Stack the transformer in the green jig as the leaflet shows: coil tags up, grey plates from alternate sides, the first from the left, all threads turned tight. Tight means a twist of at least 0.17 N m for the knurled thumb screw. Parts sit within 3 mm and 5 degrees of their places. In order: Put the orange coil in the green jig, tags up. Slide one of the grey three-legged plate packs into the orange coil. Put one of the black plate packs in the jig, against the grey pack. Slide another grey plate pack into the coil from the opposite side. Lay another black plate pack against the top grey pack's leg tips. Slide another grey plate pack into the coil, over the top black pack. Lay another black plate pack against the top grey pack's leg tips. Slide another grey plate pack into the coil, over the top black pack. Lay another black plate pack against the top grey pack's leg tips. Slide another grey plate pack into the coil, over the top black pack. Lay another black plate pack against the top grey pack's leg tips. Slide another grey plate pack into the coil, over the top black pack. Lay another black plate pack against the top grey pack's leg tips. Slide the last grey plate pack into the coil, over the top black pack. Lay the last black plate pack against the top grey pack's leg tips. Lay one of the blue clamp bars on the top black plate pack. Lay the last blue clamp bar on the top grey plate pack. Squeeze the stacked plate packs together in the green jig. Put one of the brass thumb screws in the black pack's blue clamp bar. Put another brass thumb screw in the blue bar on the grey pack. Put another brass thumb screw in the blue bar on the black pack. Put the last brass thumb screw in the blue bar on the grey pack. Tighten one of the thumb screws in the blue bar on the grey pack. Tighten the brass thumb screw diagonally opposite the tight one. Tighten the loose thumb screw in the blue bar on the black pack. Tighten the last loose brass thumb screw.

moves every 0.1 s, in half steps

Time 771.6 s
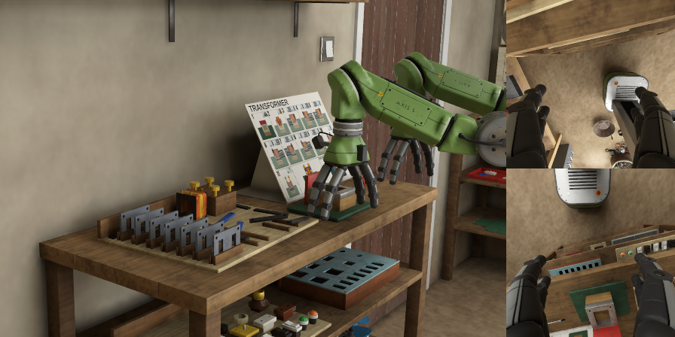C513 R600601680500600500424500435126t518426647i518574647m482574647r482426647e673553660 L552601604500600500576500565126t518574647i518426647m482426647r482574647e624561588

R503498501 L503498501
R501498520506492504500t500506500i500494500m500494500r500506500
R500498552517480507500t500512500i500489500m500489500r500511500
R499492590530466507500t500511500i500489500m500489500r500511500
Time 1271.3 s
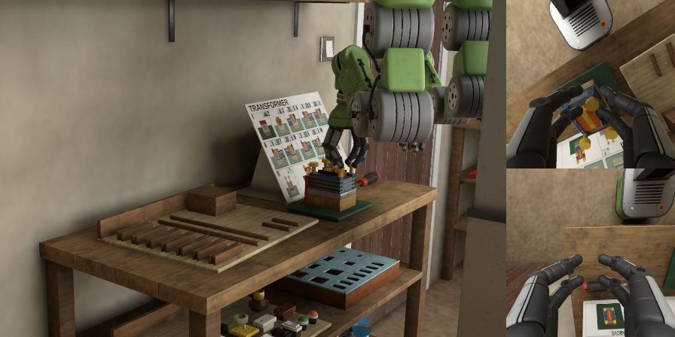C513 R625602775500600500441500419022t518481647i518519647m482519647r482481646e629561701 L564599700499600502412500453023t519520646i518481646m482481647r482519647e570557625

L500500496499390498500e499500503
L499498498502390499500e499500503
L499498498502388499500e501498502
L500498496499388498500e499498503
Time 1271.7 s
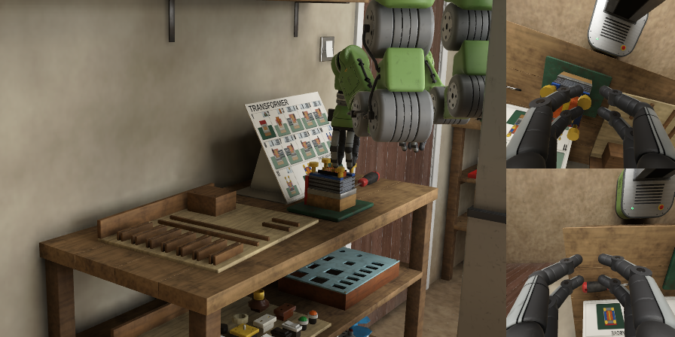C513 R625602775500600500441500419022t518481647i518519647m482519647r482481646e629561701 L564599700499600501477501403023t519520646i518481646m482481647r482519647e570556625

L500498496499390498500e499500503
L501500497500390500500e501500502
L498500496500388500500e500502500
L498498496502388499500e500498500
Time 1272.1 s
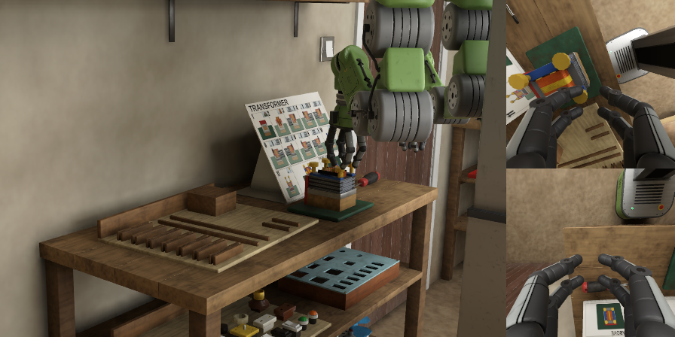C513 R625602775500600500441500419022t518481647i518519647m482519647r482481646e629561701 L564599700500600500558500418023t519520646i518481646m482481647r482519647e570556626

L500498496500390500500e500498500
L500498496500390500500e499500503
L499500498500388500500e498500501
L499500498502390499500e500496500
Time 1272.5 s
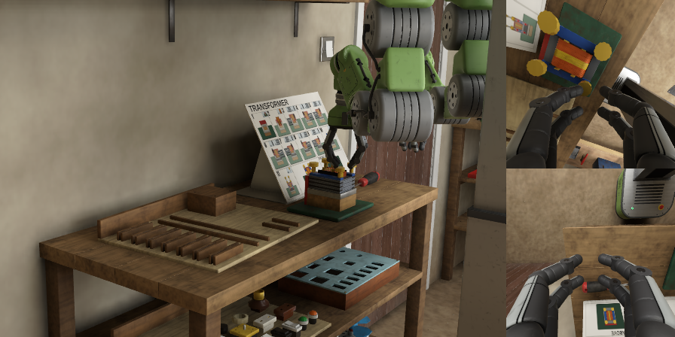C513 R625602775500600500441500419022t518481647i518519647m482519647r482481646e629561701 L564599700500600500599500490023t519520646i518481646m482481647r482519647e570556626

L501500497502398499500
L500506496500438500500
L500512496500478500500
hold
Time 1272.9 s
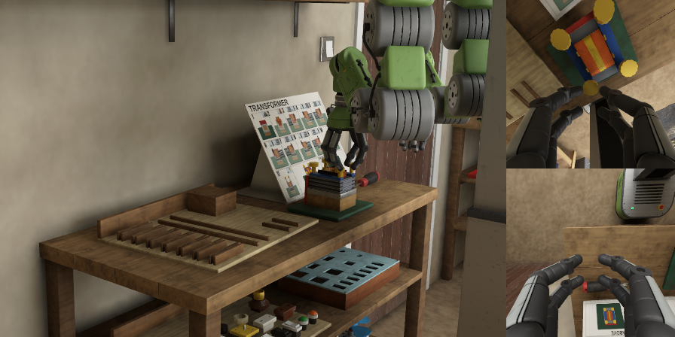C513 R625602775500600500441500419022t518481647i518519647m482519647r482481646e629561701 L563600700500600500592499538023t519520646i518481646m482481647r482519647e570555625

L501502497
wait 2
Lt500498500i500502500m500503500r500497500
Lt500496500i500505500m500505500r500495500
Lt500496500m500505500r500495500
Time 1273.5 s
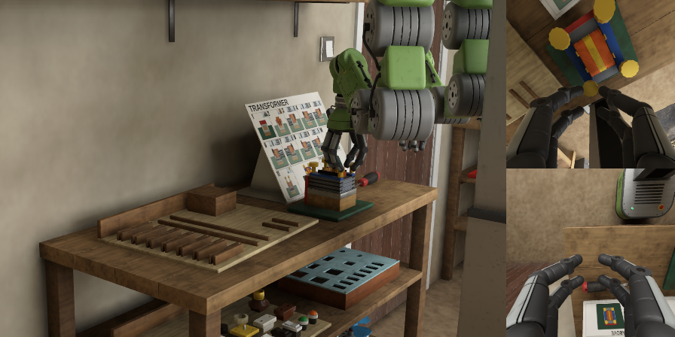C513 R625602775500600500441500419022t518481647i518519647m482519647r482481646e629561701 L564601700500600500592499538020t519518646i518482647m482483647r482517647e570555624

Lt500496500i500499500m500505500r500495500
Lt500496500i500499500
Lt500497499i500508498m500506498r500495498
L498500496500508500500t500496498i500511497m500507497r500493497
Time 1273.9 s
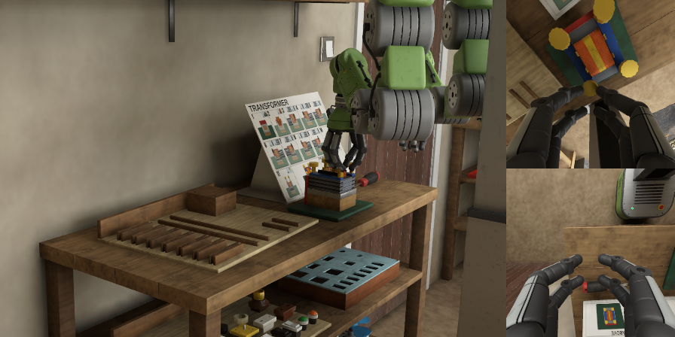C513 R625602775500600500441500419022t518481647i518519647m482519647r482481646e629561701 L564601700500600500592499538016t519514647i518483647m482488646r482512646e570555624

Re500498500 L493500495500546500500t500495498i500512497m500508497r500493497e498516505
L488502495500588500500t500495499i500511497m500506498r500494498
L486502498500608500500t500495499i500511496m500506498r500494498
L486502503500612500500t500494497i500512495m500506497r500494497
